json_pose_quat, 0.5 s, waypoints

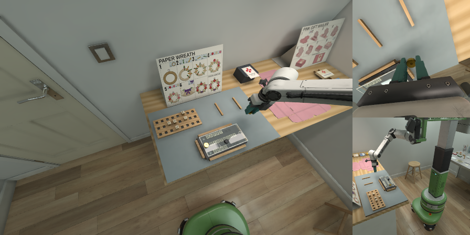R 687 -328 123, 0 -1 -100, -33 -94 1, 25. Base. Head -20 61. Camera 504 172 670, 46 -17 -87, -34 -94 0
{"arm": {"position": [0.687, -0.328, 0.123], "rotation": [0.004, 0.986, -0.167, 0.003], "gripper": 0.025}, "base": [0.000, 0.000, 0.000], "head": [-0.351, 1.063]}

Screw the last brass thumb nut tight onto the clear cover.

{"arm": {"position": [0.620, -0.251, 0.123], "rotation": [0.003, 0.998, 0.061, 0.000], "gripper": 0.009}, "head": [-0.348, 1.063]}
